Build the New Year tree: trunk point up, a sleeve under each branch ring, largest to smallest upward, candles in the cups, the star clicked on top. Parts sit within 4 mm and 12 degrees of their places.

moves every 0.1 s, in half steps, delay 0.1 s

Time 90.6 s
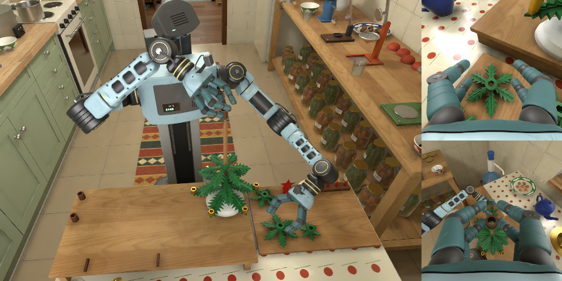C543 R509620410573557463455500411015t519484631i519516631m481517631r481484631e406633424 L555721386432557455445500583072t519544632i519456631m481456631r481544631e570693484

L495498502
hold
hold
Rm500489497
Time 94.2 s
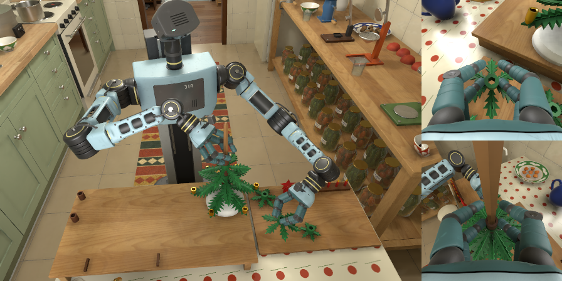C543 R510666409574556463455500411040t519471632i519527632m481521630r481480630e396657421 L555716386432557455445500583018t519517631i519483631m481481631r481519631e571692484

Rm500522500r500478501 L497402521r500492497
R491488505 L496376527
R482474510m500505501 L497356531r500491497
R456468519 L498344534m500509497
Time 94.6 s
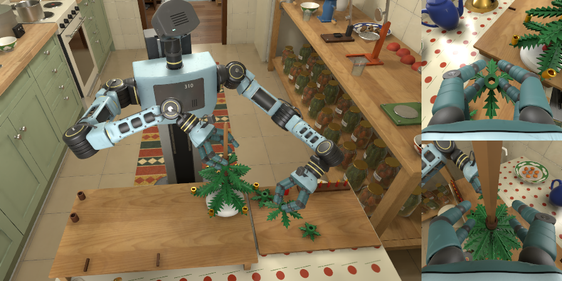C543 R509665409574556463455500411067t519458631i519542631m481542631r481460631e396656421 L555699390432558455445500583018t519517631i519483631m481481631r481518631e574688486

R426476528498500504500 L495342535
R394500515499502513500e414494525 L493342534
R374524491498504523500e401498534 L491340533
R364542466499506530500e397504543 L484342535m500510497r500491497
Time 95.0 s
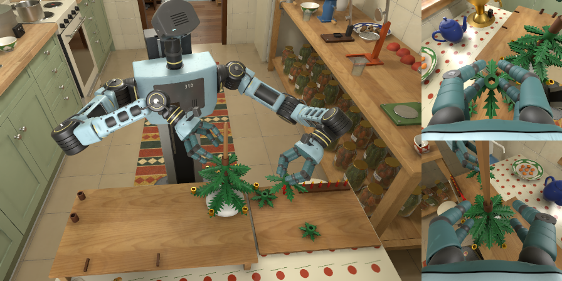C543 R493663412570560462454496411068t519458631i519542631m481543631r481458631e382654425 L555667396432557455445500583018t519517631i519483631m481482631r481518631e578677484

R360554451499506537500e405506549 L475346535e500428471
R358558446500506538500e410508553 L455352537e497426472
R355558447501504536500e415508560 L436358539r500490497e491430472
R351554450502504534500e419508566 L414372540e481442465
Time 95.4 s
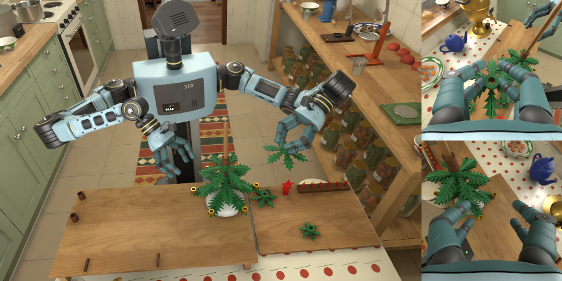C543 R471672403557572459453487412068t519458631i519542631m481543631r481458631e369655431 L550643401432558455445500583018t519517631i519483631m481482631r481518631e578667481

R350552453506502531500e423506573 L395386538e476450461
R355546460508502526500 L380404537m500511496e471454463
R368538466508500521500 L370420535
R394526476506500516500 L370446529r500489497
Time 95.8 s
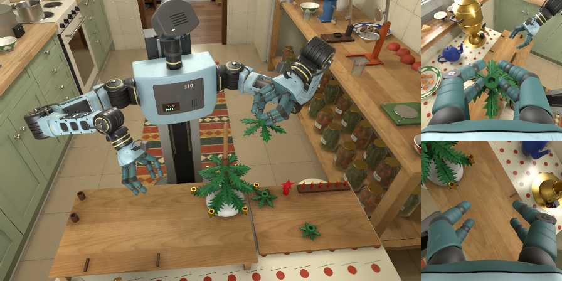C543 R445681395544581461455482412068t519458631i519542631m481543631r481458631e355657444 L531624408432558455445500583018t519517631i519483631m481482631r481518631e574657475

R423518485504500511500 L382474519
R447512491504500506500 L413500507
R457510493505500504500 L445518499
R443512494506498505500 L475518497
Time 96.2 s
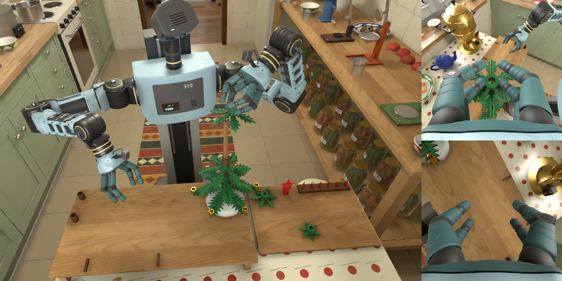C543 R431684392539585464457482412068t519458631i519542631m481543631r481458631e348657453 L511619410432558455445500583018t519517631i519483631m481482631r481518631e569653469

R420516492506498505500 L492512499m500511496r500488496
R389524498508496506500 Lm500512496
R366532505512494503500
R365536517513492500500
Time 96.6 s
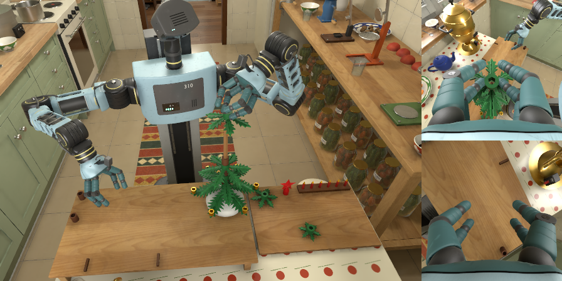C543 R415688391537587469459485410068t519458631i519542631m481543631r481458631e344656461 L509621410432557455445500584018t519517631i519483631m481482631r481518631e568655468

R377534529512492497500
R408528533509494495500 Lr500487496
R438520529506496496500e490502546
R460514526504496495500e496502533
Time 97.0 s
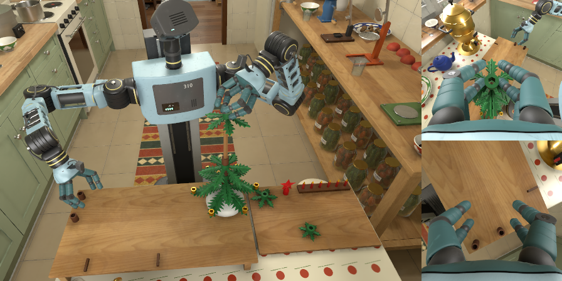C543 R394694396541588477463493407068t519458631i519542631m481543631r481458631e339654478 L509621410432557455445500584018t519517631i519483631m481482631r481518631e568655468

R466512526505494494500e496504529
R453518540506492487500e496496547 Lm500513496r500487495
R436526554505488480500
R429528564501486470500
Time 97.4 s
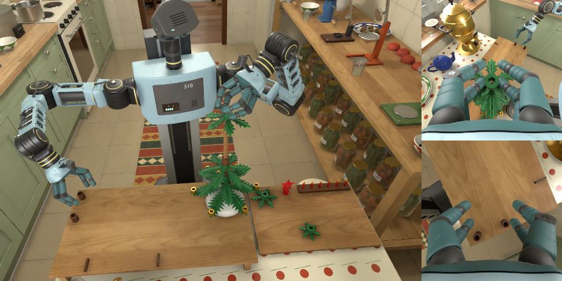C543 R386698402549585482467498406068t519458631i519542631m481543631r481458631e339654487 L509621409432557455445500584018t519517631i519483631m481482631r481518631e568655468

R436524563497486463500 Lr500487495
R455516550494488464500
R473512534494490471500 Lm500514495
R485514528491492472500 Lr500487495
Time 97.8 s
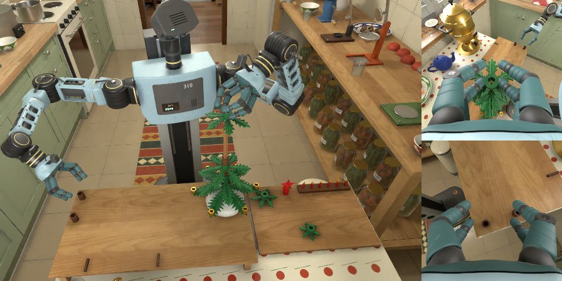C543 R377701411566574484474502403068t519458631i519542631m481543631r481458631e339654496 L509621410432557455445500584018t519517631i519483631m481482631r481518631e568655468

R489522528490490469500
R497530525491492472500
R504534515494494480500 Lm500515495
R507526508496498489500
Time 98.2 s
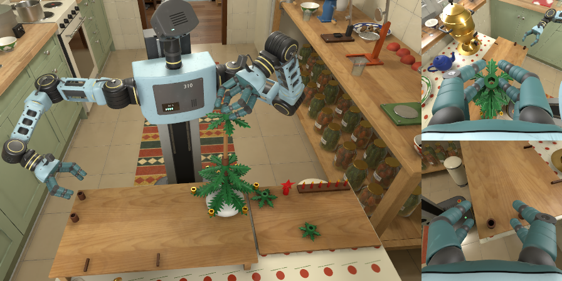C543 R376706415579559484479500402068t519458631i519542631m481543631r481458631e339657499 L509621410432557455445500584018t519517631i519483631m481482631r481518631e568655468

R507514503
hold
Lm500515494r500486495
hold
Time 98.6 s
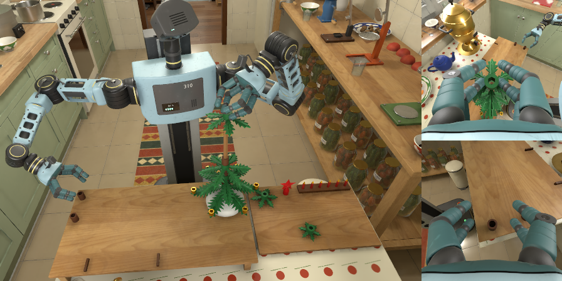C543 R377708416580557483480500402068t519458631i519542631m481543631r481458631e339657499 L509621410432557455445500584018t519517631i519483631m481482631r481518631e568655468

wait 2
Lm500515494
hold
R505498502 L505500504
Lr500485495
L505500504m500516494
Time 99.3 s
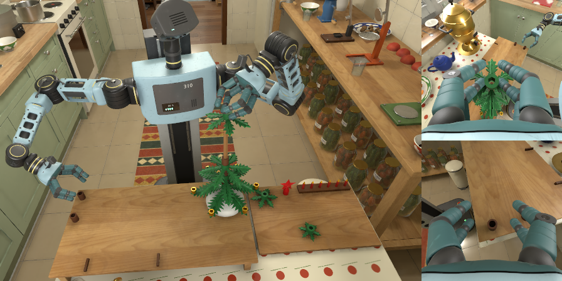C543 R377708416580557484480500402068t519458631i519542631m481543631r481458631e339657499 L509621410432557455445500584018t519517631i519483631m481482631r481518631e568655468

R503498503
Lr500485494
hold
Rt500502500i500498500m500498500r500502500
R500514500t500512500i500488500m500489500r500512500 L497506501499500502500
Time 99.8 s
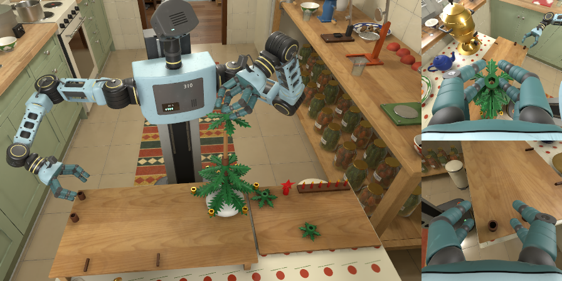C543 R377708416580557484480500402068t519458631i519542631m481543631r481458631e339657499 L509622410432557455445500584018t519517631i519483631m481482631r481518631e569655468

R501534498m500489500 L494518499498500504500r500484494
R501542498t500512500i500488500m500489500r500512500 L492532499
R502538501t500512500i500488500m500488500r500512500 L496540498
R502524501t500512500i500488500m500488500r500512500 L499554502
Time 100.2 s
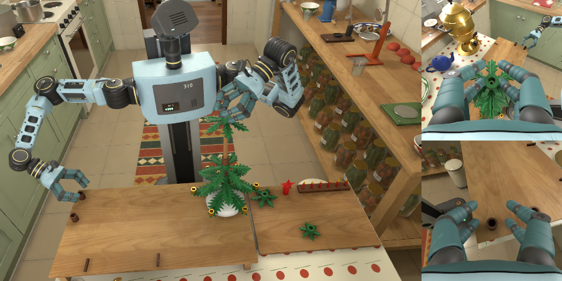C543 R377713415580557484480500402044t519471631i519531631m481532631r481470631e339658497 L508625409431556455445500583018t519517631i519483631m481482631r481518631e569658469

R501510503t500512500i500488500m500487500r500512500 L503574503
Rt500506500i500495500m500494500r500506500 L503598503
Rt500504500i500495500m500494500r500506500 L503616503
Rt500504499i500494498m500493498r500506498 L503616503m500517494
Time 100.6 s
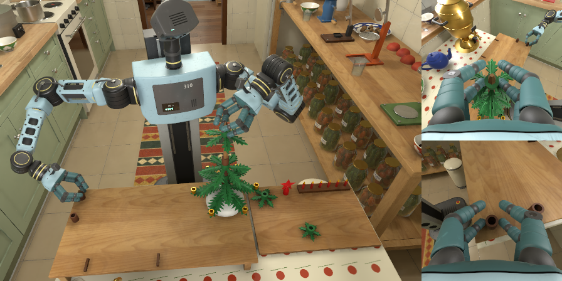C543 R377716415580557484480500402021t519483631i519520631m481520632r481481631e339658496 L508640409431556454445500583018t519517631i519483631m481482631r481518631e572667473

Rt500501500i500498500m500498500r500502500 L502602505
R502486501i500498500m500497500r500502500 L500576504r500483494
R501470503m500497500 L499552502
R501456503m500496499 L499528502m500517493r500483493
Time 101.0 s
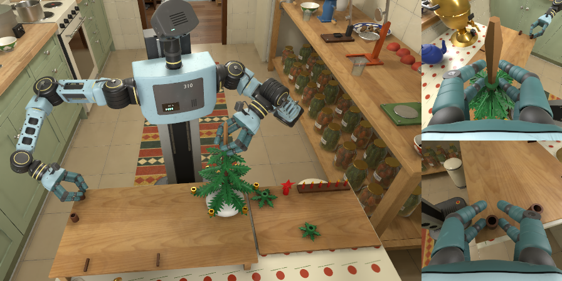C543 R377714415580557483480500402016t519484631i519516631m481518632r481482632e339658497 L508658409431556454445500583018t519517631i519483631m481482631r481518631e575680481

R501454503e501500512 L501512503
R502464501m500496499r500503499e501504507 Le505498504
R502478501m500496499
Rr500504499
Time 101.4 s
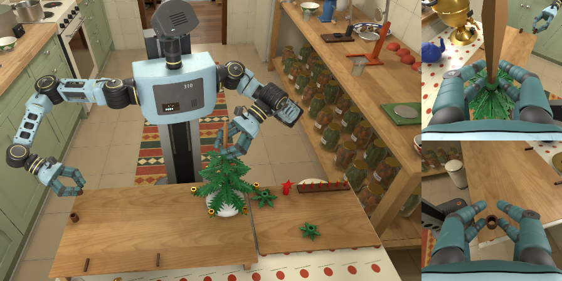C543 R377708415580558483480500402015t519484631i519516631m481518632r481482632e339658498 L508660409431556454445500583018t519517631i519483631m481482631r481518631e575681482

hold
Rm500495498r500504499
Rr500505498
Lr500482493
Rm500495498
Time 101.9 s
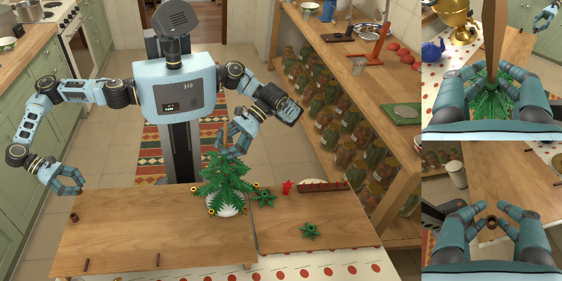C543 R377707415580557483480500402015t519484631i519516631m481517631r481482632e339658499 L508660409431556455445500584018t519517631i519483631m481482631r481518631e575680482

hold
Rm500494498r500505498 Lm500518493
hold
Rr500506498 Lt500502500i500498500m500516493r500484493
R512492503r500506499 Lt500514500i500486500m500503496r500497496
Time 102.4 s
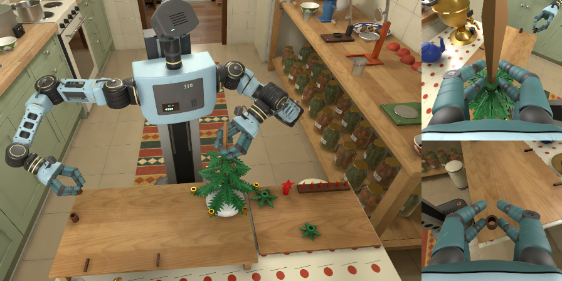C543 R377707415580557483480500402015t519484631i519516631m481517631r481483631e339658499 L508660409431556455445500584018t519517631i519483631m481482631r481518631e575680482

R528480502500498500500m500493498 Lt500526500i500474500m500488498r500512499
R553462500500496500500 Lt500524500i500475500m500482499r500518499
R578444498500494500500r500507498 Lm500478500r500521500
R602428498500494500500 L506488505i500492499m500482501r500518501
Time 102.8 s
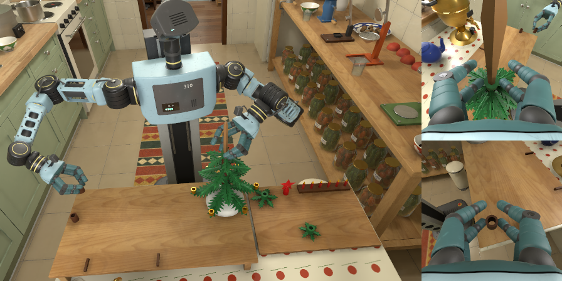C543 R381704415580557484481500402015t519484631i519516631m481517631r481483631e339658499 L508660409431556455445500584059t519539632i519464632m481475630r481525630e575680482

R618416497498494499500m500493498 L513474510m500488501r500512501
R627410496498492499500 L537470526
R631408496498492499500m500492498 L563476546
R633406497499492497500r500508498 L583502569501500498500
